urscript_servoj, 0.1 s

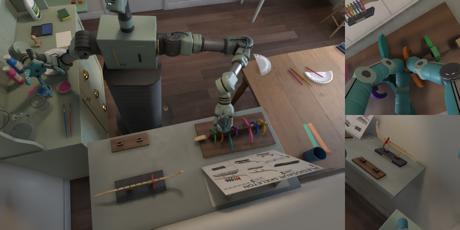R joints -19 40 78 136 -81 91 -127, 266 -361 260, 74 67 -7, 65 -74 -18, 142, tips 0 -82 147, 71 41 147, -71 41 147. L joints 102 93 -100 127 -140 77 -61, 446 476 107, 62 11 -78, 17 -99 0, 2, tips 0 14 146, 5 -3 146, -6 -3 146. Torso joints 375. Base. Camera 796 158 1017, -43 6 -90, 3 100 5
servoj([-0.3369, 0.6945, 1.3700, 2.3789, -1.4155, 1.5866, -2.2242]) # right
rq_move(0) # right
set_thumb([0.000, -0.082, 0.147]) # right
set_index([0.071, 0.041, 0.147]) # right
set_middle([-0.071, 0.041, 0.147]) # right
servoj([1.7788, 1.6205, -1.7409, 2.2200, -2.4364, 1.3388, -1.0690]) # left
rq_move(251) # left
set_thumb([0.000, 0.014, 0.146]) # left
set_index([0.005, -0.003, 0.146]) # left
set_middle([-0.006, -0.003, 0.146]) # left
set_torso([0.375])
set_base([0.000, 0.000, 0.0000])

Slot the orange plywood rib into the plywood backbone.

servoj([1.7810, 1.6209, -1.7371, 2.2189, -2.4329, 1.3431, -1.0744]) # left
rq_move(250) # left
set_thumb([0.000, 0.000, 0.139]) # left
set_index([-0.013, 0.008, 0.133]) # left
set_middle([0.011, 0.006, 0.133]) # left
set_base([0.000, 0.000, -0.0002])
